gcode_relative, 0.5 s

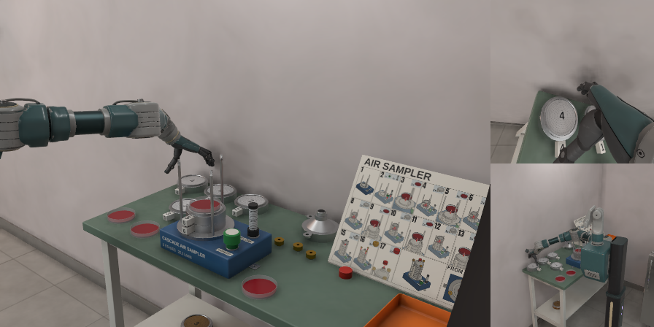R 726 -172 73, 2 0 -100, 88 -47 2, 96, tips 15 -31 111, 21 125 112, 4 125 113, -13 125 109, -29 121 89. Base. Camera -683 -1332 772, 78 51 -35, 55 -84 -1

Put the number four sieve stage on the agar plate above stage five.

G91 G1 X3.3 Y5.4 Z-38.9
